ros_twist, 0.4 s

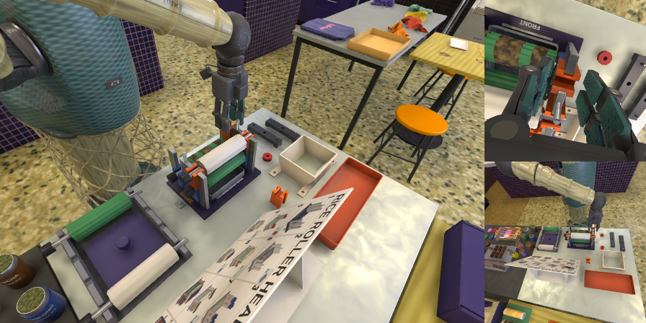R 616 51 1008, 0 0 -100, 22 98 0, 44. Base. Camera 914 -418 1432, -32 60 -73, 86 51 5

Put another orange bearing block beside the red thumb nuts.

twist: {linear: {x: 0.001, y: 0.001, z: -0.032}, angular: {x: 0.00, y: 0.00, z: 0.00}}
gripper: {position: 0.044}
cmd_vel: {linear: {x: 0.000, y: 0.000}, angular: {z: 0.000}}
